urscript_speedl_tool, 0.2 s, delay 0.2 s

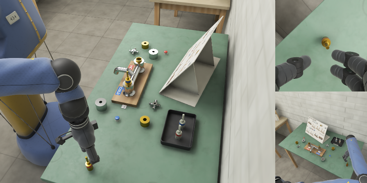R -196 766 440, 1 100 0, -47 0 88, 36, tips 0 -30 176, 15 28 178, -15 29 178. Base. Camera 894, -3 72 69, 100 3 0

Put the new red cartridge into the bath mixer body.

speedl(in_tool([0.000, 0.000, 0.000, 0.00, 0.00, 0.00]), a=5)
rq_move(195)
set_thumb([0.000, 0.000, 0.000])
set_index([0.000, 0.000, 0.000])
set_middle([0.000, 0.000, 0.000])
set_base([0.000, 0.000, 0.00])
